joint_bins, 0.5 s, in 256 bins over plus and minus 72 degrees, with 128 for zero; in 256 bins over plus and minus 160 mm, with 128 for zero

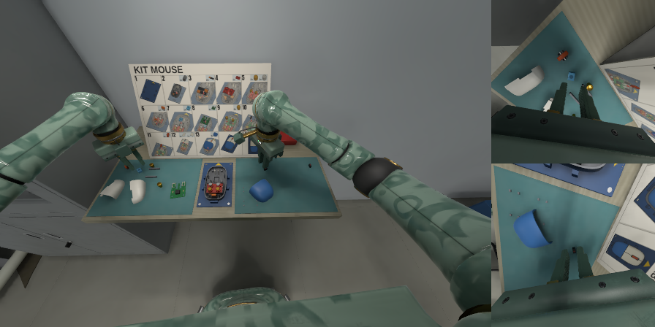R joints 66 20 -55 91 111 -140 -4, 519 -107 51, 0 0 -100, 91 40 0, 16. L joints 71 46 -59 82 110 -119 105, 560 328 49, 0 0 -100, 57 -82 0, 24. Torso joints 278. Base. Head -6 51. Camera 167 -8 486, 63 -7 -77, -11 -99 0

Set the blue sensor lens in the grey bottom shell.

128 128 128 128 128 128 128 37 129 128 129 122 127 129 125 56 128 128 128 128 128 128
